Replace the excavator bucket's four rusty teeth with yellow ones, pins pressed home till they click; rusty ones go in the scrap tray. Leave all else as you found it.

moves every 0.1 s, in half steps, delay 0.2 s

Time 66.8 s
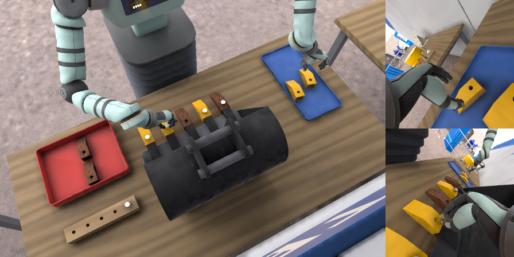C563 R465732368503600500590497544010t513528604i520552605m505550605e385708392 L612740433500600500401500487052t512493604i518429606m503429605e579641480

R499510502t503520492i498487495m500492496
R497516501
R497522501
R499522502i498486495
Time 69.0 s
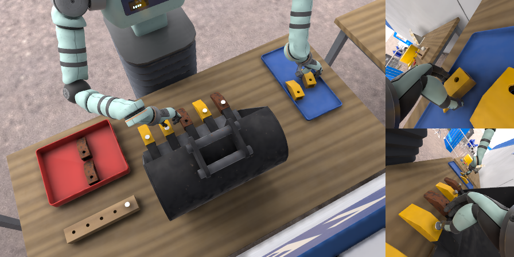C563 R472732374502600499590499544030t512518604i520561606m505559604e391709393 L612756433499600500401500488046t512490604i517431606m503432605e579652474

R525548528500500500500t500496500e524522530 Lt500496500i500505500m500505500
R508552511t500507500i500497500m500497500e511520529 Lt500496500i500506500m500505500
R498542503i500495500m500495500e506514522 Lt500501500i500506500m500502500
R497526501t500506500m500495500 Lt500499500i500502500m501500500
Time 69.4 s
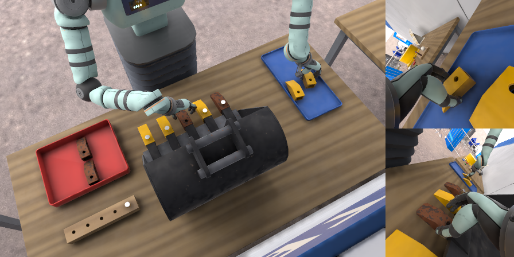C563 R480740382500600500590500544051t513508604i520571605m505571605e396714400 L612756434499600500401500488037t513486604i517437606m503437605e579652474

R497512501t500504500i500495500m500495500 L497496501t501491499i500505499m500503499
Rt500499500i500495500m500495500 L497494501t501482497i500509498m500505499
Ri500494500m500495500 L497488501t502478495i500513496m500507498
Ri500494500m500498500 L497478501t502480495
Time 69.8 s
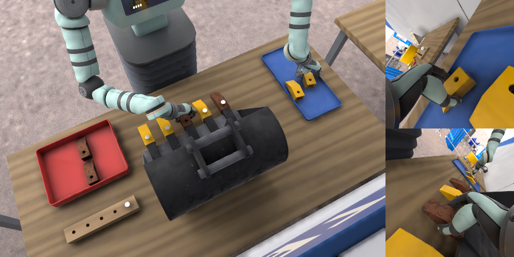C563 R480746383500600500590500544037t513515604i520565606m505564605e397715401 L612756433500600500401500488035t513485605i518439606m503438605e579652474

Rt500507499i499497499m500497499 L497454501t502479494i499515496m500509497
Rt501516497i499494498m500494498 L493436501
Rt501522495i498491498m500491497 L471426498t501479495m500509498
L448432494500498500500
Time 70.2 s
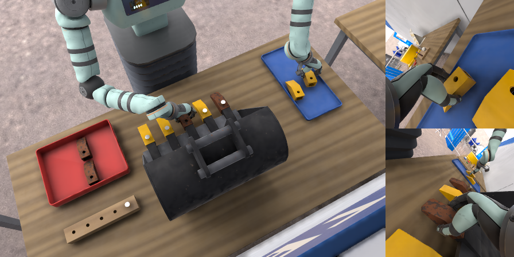C563 R481746383500600500590500544035t513514604i520561605m505562605e396715401 L612750434500600500401500488033t513484604i517439605m503439605e579647477

R496496503i499489498m500490497 L418450491500494500500
R495496504 L392466488500492500500
R490496513 L378474484500492500500
R486496524 L374476484500492500500
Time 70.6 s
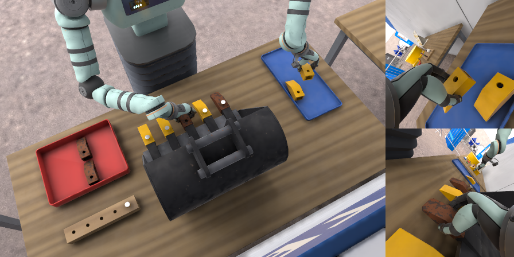C563 R480746383500600500590500544033t512516604i520561605m505562605e396715402 L598738432500600500401500485033t513485605i517439605m503439606e579639478

R477496540 L371476485502490501500
R472494553 L370476486502490501500
R471484555e475510525 L372476487502492501500
R473470549t503520495e477506517 L371476485499492502500
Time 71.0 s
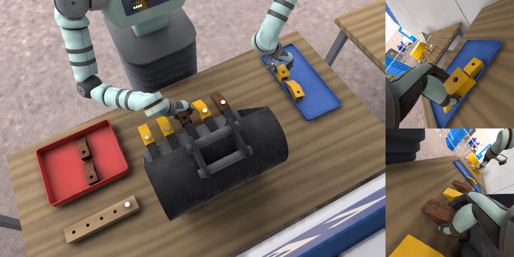C563 R477746389500600500590500544033t512516604i520561605m505561605e391717406 L571734428500600500402500478033t513485605i517440605m503439606e576639465

R472452533e478494494 L373480481499492502500
R466436511e473484475 L373482477502492501500
R443444484e456476473 L375488469502492501500
R419464461e433472481 L376494463502492501500
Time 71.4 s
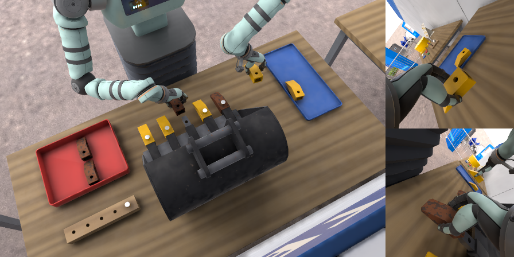C563 R471739398501600499590500544033t513516604i520561605m505561605e385717406 L544730424500600499404500473033t513485605i517440605m503439606e566642446

R400482446e418468491 L377496458500490500500
R387492439e413466499 L378498456499490502500
R384494437e417464504 L379500457499492502500
R388496434e428462505 L381500458499492502500
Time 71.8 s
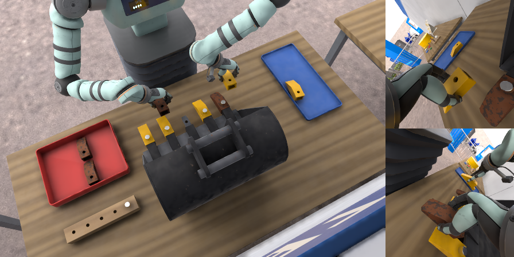C563 R452733388501600500590499544033t513516604i520561605m505561605e367711405 L517730415501600500406501466033t513485605i517440605m503439606e548649428

R399498427e445462499 L384498458499492502500
R409502417e466466488 L386500459499492502500
R423508404e488472473 L398506461498494503500
R435512395e509478459 L414514465498494503500
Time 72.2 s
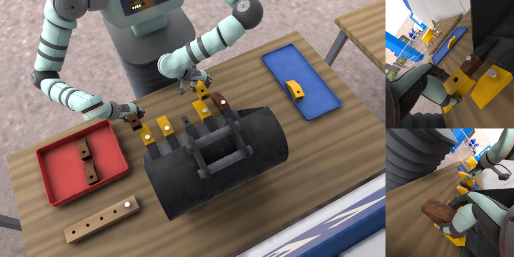C563 R429734372501600500590499544033t513516604i520561605m505561605e355703406 L491731404501600501409501460033t513485605i517440605m503439606e525655417

R441514393 L445528476
R443516401 L476540486
R453514425 L496540491497500501500e480542507
R463508452 L503534495e491542508
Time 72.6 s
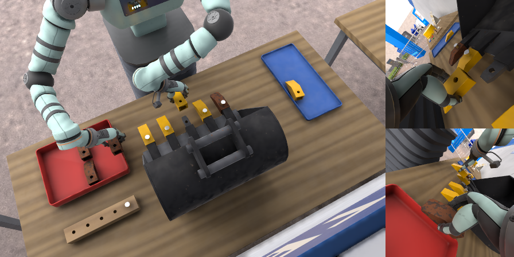C563 R414739349501600501590498544033t513516604i520561605m505561605e358699397 L474737397500600501410501456033t513485605i517440605m503440606e510662416

R479500477 L504522500t500477494i500513497
L504510500
hold
hold
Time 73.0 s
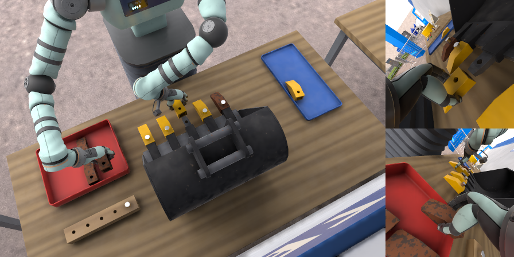C563 R407742339501600501590499544033t513516604i520561605m505561605e360697393 L474745395500600500410500456033t512485605i517440605m503439606e509668417

hold
R501518503 L503494499503500504500
R501544503 L503494495504500505500
R503550504 L506492490503502504500
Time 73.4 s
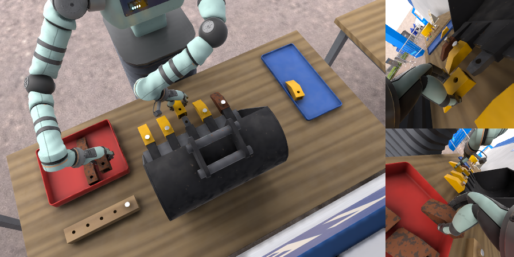C563 R407742339501600500590500544033t513516604i520561605m505561605e361698394 L474745395500600501410500456033t512485605i517440605m503439606e509668417

R503544504 L511492485
R500526504 L515494478
R500514504t501516497i499492498m499493498 L516494472
Rt500505499i500497499m500498499 L517492470
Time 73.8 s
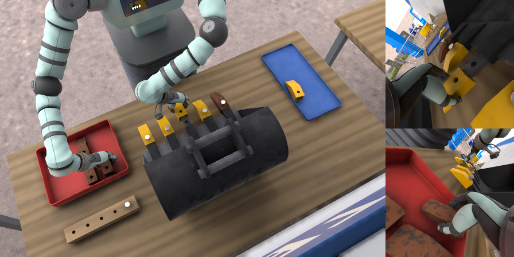C563 R407754339501600500590499544033t513516604i520561605m505561605e365702395 L476745392498600503410499457033t511485605i517440605m503439606e509668417

Rt500499500i500501500m500501500 L516492472500500500500t502478495m501508497
Rt500499500i500501500 L514494476
R501490503t500499500i500502500m500502500 L511494481
R501472503t500498500i500502500m500502500 L509494489
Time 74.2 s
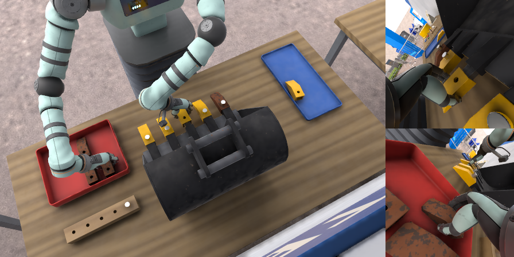C563 R407756339501600500590500544036t513514604i521562605m505562605e365702395 L479745385498600503410499456033t512484605i517439605m503439606e507667417

R501452503t500495500i500506500m500505500 L506494494
R500434504t500495500i500506500m500506500
R501424503t500497500
R502436501i499502500e487478490
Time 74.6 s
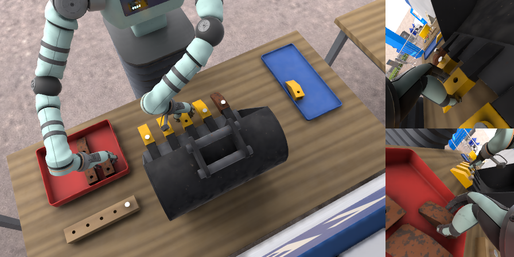C563 R407748339500600499590500544044t513511604i521567605m505566605e361699394 L480745382498600503410499456033t511485605i517440605m503439605e506667417

R502454501
R502474501 Lt504478494
L503494499
hold
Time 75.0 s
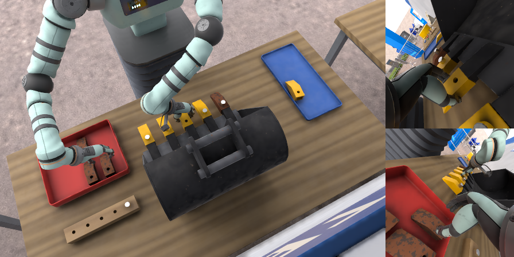C563 R407736339500600499590500544049t513509604i520570605m505570605e359695393 L481745382498600503410499456033t511485605i517440605m503439605e506667417

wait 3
R503496502
R505496503
hold
hold
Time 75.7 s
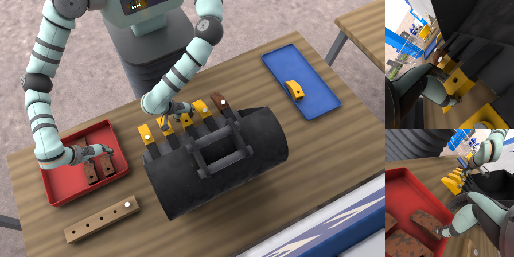C563 R407736339501600500590500544049t513509604i520570605m505570605e359695392 L481745382498600503410499457033t511484604i517439605m503439605e506667417

hold
L501494503
hold
L502494501
hold
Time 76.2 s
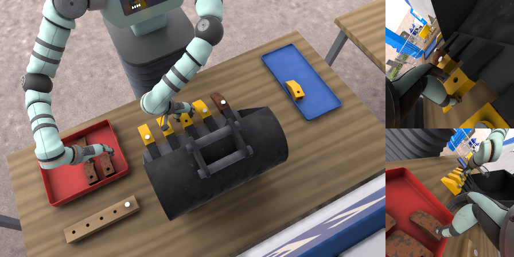C563 R408736339501600500590500544049t513509604i520570605m505570605e359695392 L480745382498600503410499457033t512484604i517439605m504439605e506667417

L501494503
Lt505478495
hold
hold
R503496504 L501496503t503484497i500510498m500506498
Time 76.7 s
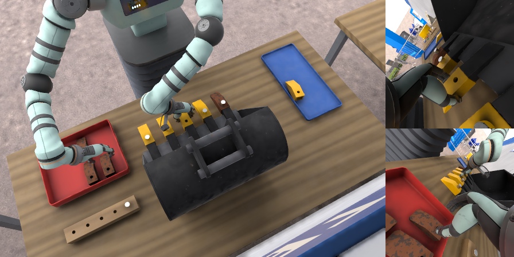C563 R408736339501600500590500544049t513509604i520570605m505570605e359695393 L480745383498600503410499457033t512484605i517439605m504439605e506667417

R509492508t500504500i500497500m500497500 Lt501495499i500503499m500502499
R529484518t500506500i500495500m500495500 L502490501t500501500i500499500m500499500
R552474529m500495500 L503480499t500501500i500499500m500499500
R579470542t500505500i500495500m500495500 L502462505t500502500i500498500m500498500
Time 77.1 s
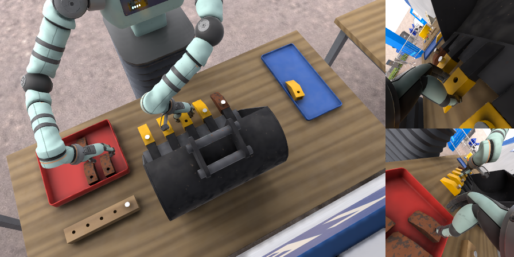C563 R410735341500600500590500544043t513511604i520567605m505567605e359695393 L480745382498600503410499457035t512486605i517438605m504438605e506667417

R601472552t500501500i500499500m500499500 L501444514t500502500i500498500m500498500
R610482557t500506499i500497499m500497499e542524494 L517440523t500505500i500494500m500494500
R614490558t500501500i500498500m500498500e554530494 L540448534500502500500t500507500i500492500m500492500
R616494559t500504500i500497500m500498500e562528491 L573466546500504500500t500505500
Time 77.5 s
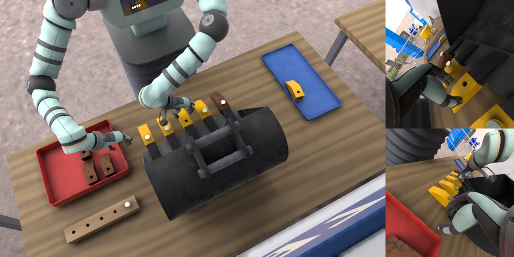C563 R431730351500600499590500544035t513516604i520563605m505563605e364698392 L482735384498600502410499457041t512489605i517435606m503435606e512658415

R616496559t501510498i500494499m500495499e567526492 L600484551500506500500
R616496559t500499500i501500500m500500501e573524493 L614492555503506499500
R614496558m500501501e579522494 L618496560503506499500
R614496558i500503501e586518498 L618498560501506498500
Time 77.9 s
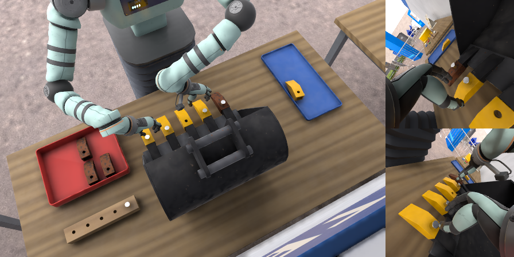C563 R457730364500600500590500544024t514522603i520559605m505559605e379704390 L502730395497600501408498461052t512493605i517429606m503429605e534652420

R614496558m500501500e591514501 L618498560501506498500
R614496558e594508505 L619498558501506498500
R616496559e596504508 L620498556501506498500
R614496558e599498512 L620502547501506498500
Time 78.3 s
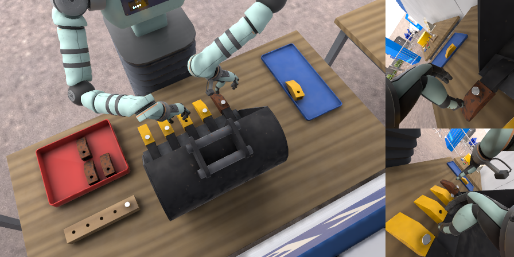C563 R482730376500600500590500544032t513517604i520562606m505561606e398707390 L528730407498600501406498466052t512493605i517429606m503429605e556647434

R614496558e594486505 L622508536501506498500
R608498556e580464485 L621514525499506497500
R596502550e571450476 L623518514499506497500
R570512535e555466492 L624520508499506497500
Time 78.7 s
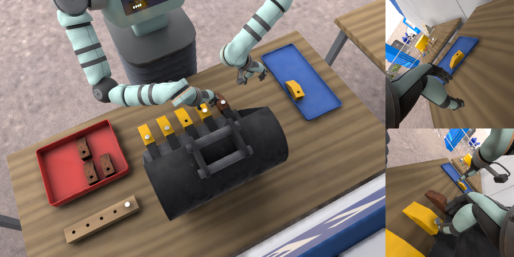C563 R508730389499600500590501544033t513517604i520562606m505562606e419703390 L555732415498600501405498470052t512493605i517429606m503429605e570643452

R543520522 L623520510499508497500
R519520511 L619518509499508497500
R503514504 L608516508497506496500
R496506500 L579510506
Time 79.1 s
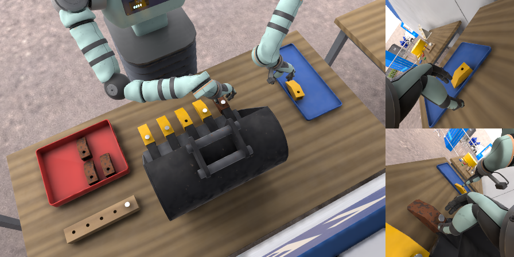C563 R519734395500600500590500544033t513517604i520562606m505562606e427699390 L583738417499600501403499475053t512493605i517429606m503429605e576644464

L549504502498502499500
L525500500498502499500
hold
L497498501
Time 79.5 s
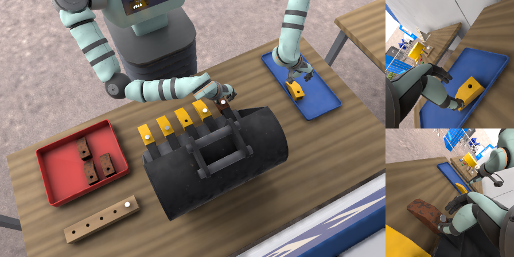C563 R519735395500600500590500544033t513517604i520562606m505562606e427699391 L596740418499600500403499477053t512493605i517429606m503429605e577646468

hold
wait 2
L496496500
R496498500
L496496500
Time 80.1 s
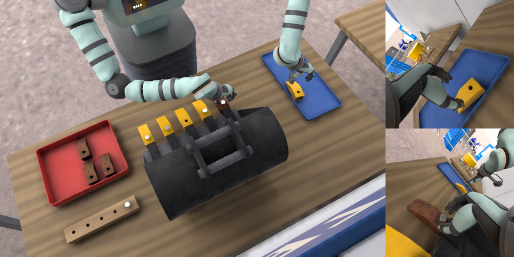C563 R519735395500600500590500544033t513517604i520562606m505562606e427699391 L596740418500600500403500477053t512493605i517429606m503429605e577646468

hold
hold
hold
R496502503t500505501i500494500m500494500
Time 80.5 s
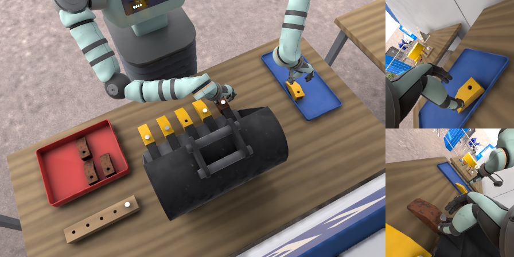C563 R519735394500600500590500544033t513517604i520562606m505562606e427699390 L596740418500600500403500477053t512493605i517429606m503429605e577646468

R496508503
R497510501t500505500i500494500m500494500
R497510501t500506500i500494500m500494500
Rt500506500i500494500m500494500
R497500501t500505500i500494500m500494500
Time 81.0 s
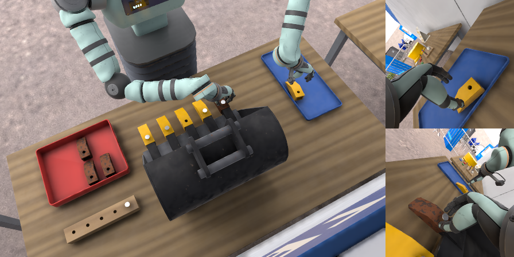C563 R519738395500600500590500544021t513522605i520555606m505555606e427700391 L596740418500600500403500477053t512493605i517429606m503429605e577646468

Rt500506499i500498499
Rt500506498i499496498m500497498
Rt501516495i498491497m500493496
Rt502525489i498486495m499488493
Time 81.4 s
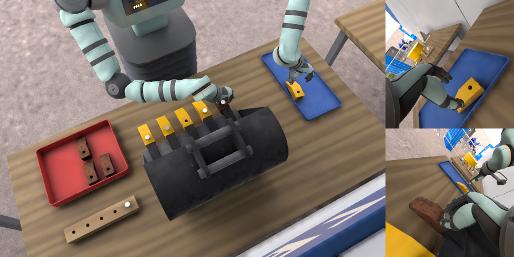C563 R519738395500600500590500544012t513527605i520551605m505551606e427700391 L596740418500600500403500477053t512493605i517429606m503429605e577646468

Rt503527487i497484494m499486493
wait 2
R497494501t503526488
R497488501
R496482503
R496476503
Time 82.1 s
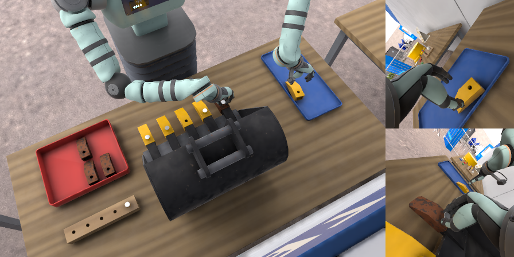C563 R519738395500600500590500544010t513528604i520551606m506550605e427700391 L596740418500600500403500477053t512493605i517429606m503429605e577646468

R497472501
R497474501
R496480503
R496480503
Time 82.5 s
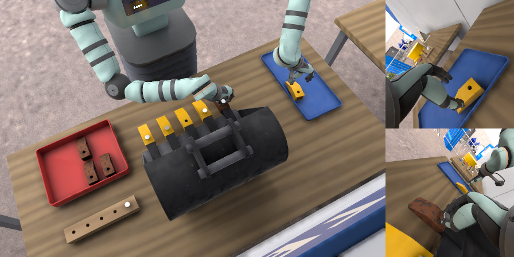C563 R519735394500600500590500544010t513528604i520551606m506550606e427699390 L596740418500600500403500477053t512493605i517429606m503429605e577646468

hold
hold
hold
R497484501t504524490i498486495m499487494
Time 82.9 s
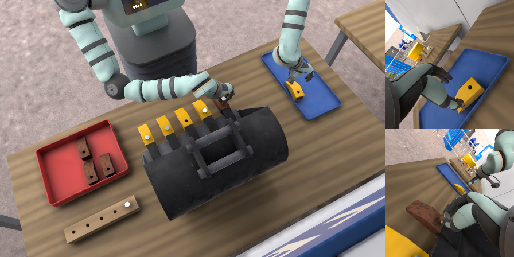C563 R519732395501600500590500544010t512528604i520551606m506550605e427698390 L596740418500600500403500477053t512493605i517429606m503429605e577646468

R496470500t503520492i498487495m499489494e502484485
R491460500t503518493i499489496m499490495e495472472
R482462495t502516495m499491496e489474471
R465474485t502515495i498490496m499492496
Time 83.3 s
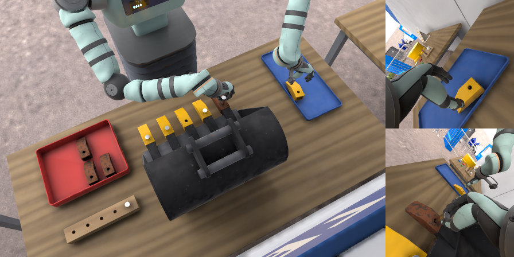C563 R519729395500600500590500544010t513528604i520551606m506550605e426695386 L596740418500600500403500477053t512493605i517429606m503429605e577646468

R447482477t502514496i498491497m500493497
R433490469i498492497
R421496465t502514495
R418498463m499494497
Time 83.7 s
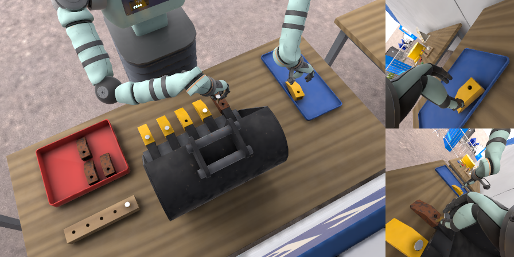C563 R510723390501600499590500544010t513527605i521550605m505549605e416694381 L596740418500600500403500477053t512493605i517429606m503429605e577646468

R419498464t502513496
R423500466
R431502468m500495498e443502500
R448510478t501513496i498493498
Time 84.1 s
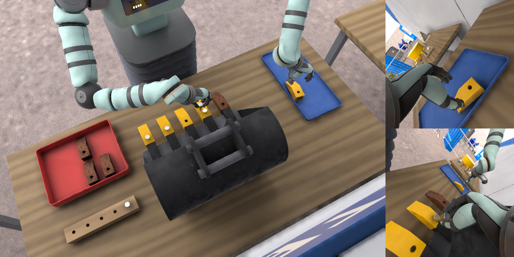C563 R493723382501600499590499544010t513527604i521550605m505549605e400694378 L596740418500600500403500477053t512493605i517429606m503429605e577646468

R468516487
R485518494
R496518500
R499514502
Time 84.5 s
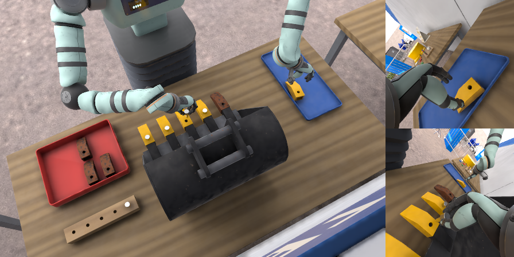C563 R483727377501600500590499544010t513527604i521551606m505549605e393696380 L596740418500600500403500477053t512493605i517429606m503429605e577646468

R499508502
hold
hold
R497498501
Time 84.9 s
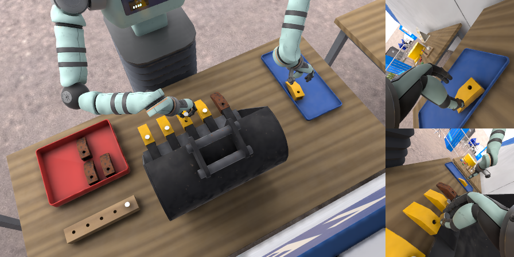C563 R483730377500600500590500544010t513527604i520551606m505549605e393697380 L596740418500600500403500477053t512493605i517429606m503429605e577646468

hold
hold
R497500501
R496504500
R496506503
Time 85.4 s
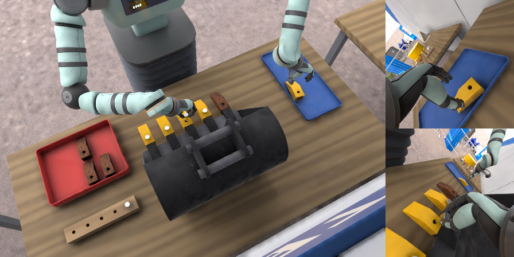C563 R483730377500600500590500544010t513527604i520551606m505549605e393697381 L596740418500600500403500477053t512493605i517429606m503429605e577646468

R497506501
R497506501
R499504502
R499502502t501512496i498491497
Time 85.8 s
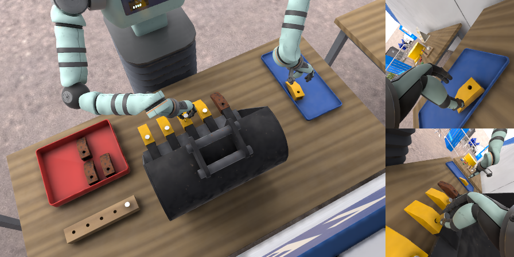C563 R483732377500600500590500544010t513527604i520551606m505549605e393698381 L596740418500600500403500477053t512493605i517429606m503429605e577646468

hold
hold
hold
R497502501t501518494i498489496m500493497
R497510501t502522491i497487495m500491496
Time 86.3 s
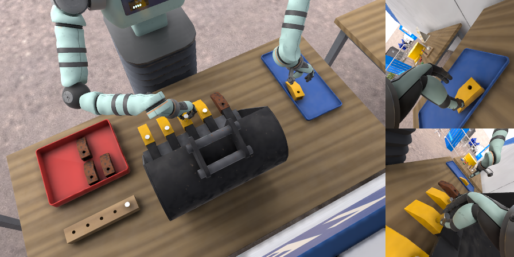C563 R483733377500600500590500544010t513527604i520550606m505549605e393698382 L596740418500600500403500477053t512493605i517429606m503429605e577646468

R497516501t502523491i497486495m500490496
R497520501
R497522501i498486494m500490495
R497524501
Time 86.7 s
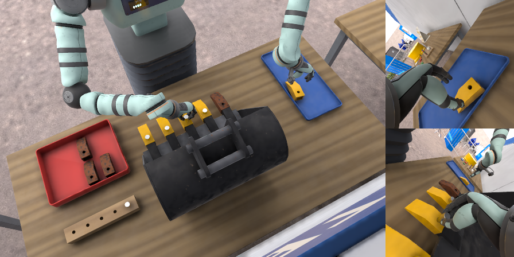C563 R483735377501600500590500544010t513528604i520550606m505549605e393699383 L596740418500600500403500477053t512493605i517429606m503429605e577646468

R497526501
R497520501
hold
R496510503
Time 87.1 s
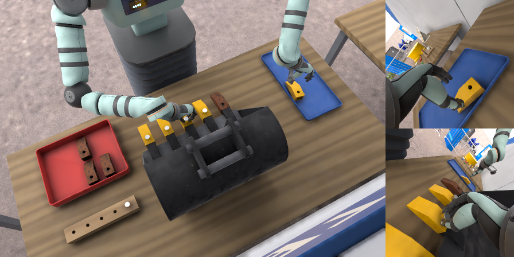C563 R483739377501600500590499544009t512527604i521548605m506549605e393701384 L596740418500600500403500477053t512493605i517429606m503429605e577646468

Rt504523491m499490496
hold
Rt504518494i497491497m499493497
R497508501t501506498i499497499m500497499
R497504501t500499500i500501500m501500500
R497498501t500499500i500501500m501501500
R499488502t500498500i500501500m500502500
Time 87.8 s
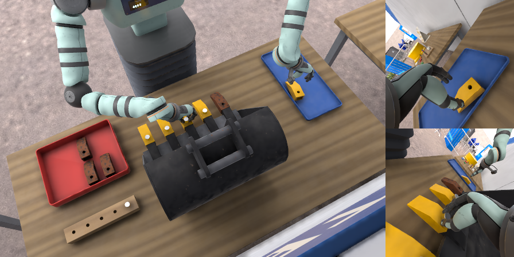C563 R483739377501600500590499544010t512526604i521549605m505549605e393701384 L596740418500600500403500477053t512493605i517429606m503429605e577646468

R503470506t500498500i500502500m500503500
R513456514t500495500i500506500m500506500
R540462532t501490500i500512500m500511500e541494493
R567474549t501487500i499516500m500515500e565502502
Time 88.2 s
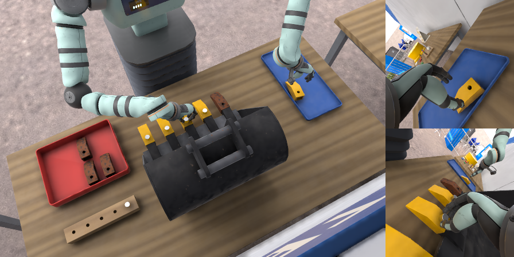C563 R484735378500600500590500544016t511523605i521551605m506552605e394699382 L596740418500600500403500477053t512493605i517429606m503429605e577646468

R587488561t501487500i499515500m500515500e585502509
R599498569e595504519 L499504502
R593508566 L499518502
R580520559 L498532503
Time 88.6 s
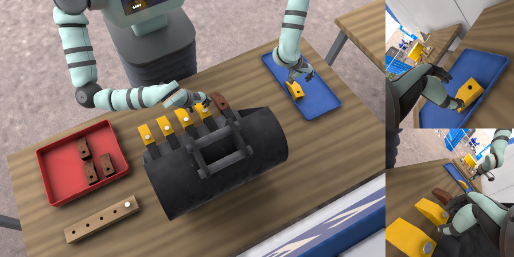C563 R500731389500600500590500544047t512510605i521569605m506569605e412699384 L596740418500600500403500477053t512493605i517429606m503429605e577646468

R552536538 L498542503
R523548520 L496548503t501498500i500502500m500503500
R507548508 L495536502t501495500i500504500m500505500
R498540503t500503500i499497500m499497500 L497522501m500505500
